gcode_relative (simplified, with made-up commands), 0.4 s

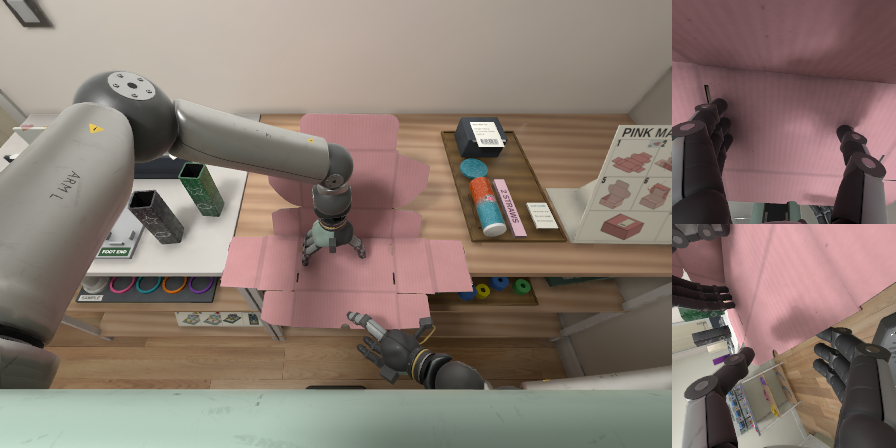R 307 -59 869, 54 62 -57, -37 -43 -82, 70, tips 0 -44 145, 23 43 147, 0 43 147, -23 43 147. L 493 5 881, 0 -1 -100, -1 -100 1, 125, tips 0 73 145, 23 -71 146, 0 -70 147, -23 -70 147. Base. Head 0 56. Camera 125 -2 1563, 56 0 -83, 0 -100 0

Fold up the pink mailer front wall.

T1 G91 G1 X21.2 Y2.0 Z24.5 A0.0 B0.0 C0.0 S63.0
T1 M100 (thumb) 0.0 3.7 -0.1
T1 M100 (index) 0.0 -2.1 0.8
T1 M100 (middle) 0.0 -3.0 0.8
T1 M100 (ring) 0.0 -3.6 0.8
T2 G91 G1 X-0.1 Y-0.2 Z-10.7 A0.0 B0.0 C0.0 S124.9
